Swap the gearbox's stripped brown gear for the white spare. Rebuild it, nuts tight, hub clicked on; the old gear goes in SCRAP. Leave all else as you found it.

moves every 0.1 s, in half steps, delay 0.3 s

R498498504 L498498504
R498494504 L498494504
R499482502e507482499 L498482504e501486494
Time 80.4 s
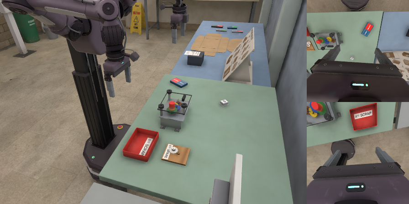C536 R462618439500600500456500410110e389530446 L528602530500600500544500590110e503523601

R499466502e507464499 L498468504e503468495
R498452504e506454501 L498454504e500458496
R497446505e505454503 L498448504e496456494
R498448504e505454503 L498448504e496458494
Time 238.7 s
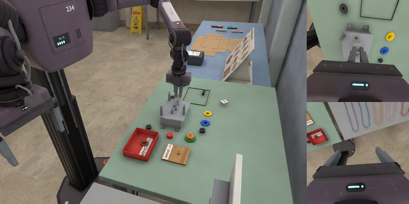C536 R431593339500600500447500415110e359505354 L524655477500600500594500467012e503550538

L499510502
L497510501
L497510501
L497510501
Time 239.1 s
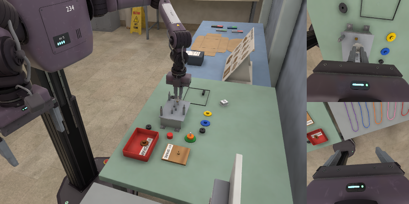C536 R431593339500600500447500415110e359505354 L524658477500600500594500467012e504551538

L497510501
L499510502
L499510502
L497508501
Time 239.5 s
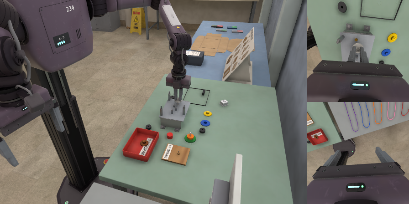C536 R431593339500600500447500415110e359505354 L524660476500600500594500467012e504552537

L497508501
L499510502
L499510502
L497510501
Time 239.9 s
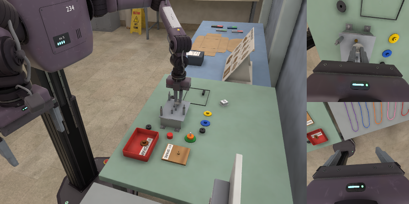C536 R431593339500600500447500415110e359505354 L524663476500600500594500467012e504553536

L497508501
hold
hold
L499500502500500500512
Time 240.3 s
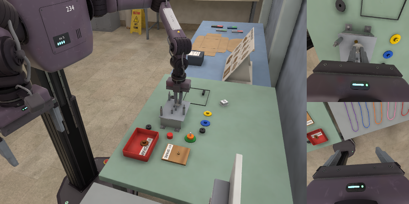C536 R431593339500600500447500415110e359505354 L524665477500600500594500467012e504554535

hold
hold
hold
hold
hold
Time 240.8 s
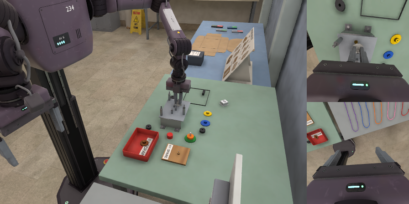C536 R431593339500600500447500415110e359505354 L524666477500600500594500467019e504554535

L497480501
L497460501
L503446499
L511444501
L537458494e507480486
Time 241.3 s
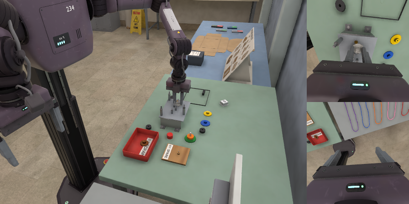C536 R431593339500600500447500415110e359505354 L524664477500600500594500466024e504554536

L565482490e514486462
L588510486
L597530486
L595544485
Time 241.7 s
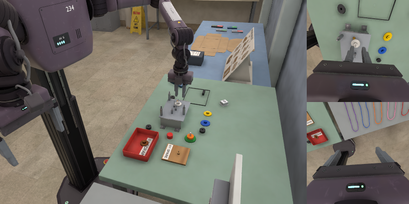C536 R431593339500600500447500415110e359505354 L528654476500600500594500467024e504550537

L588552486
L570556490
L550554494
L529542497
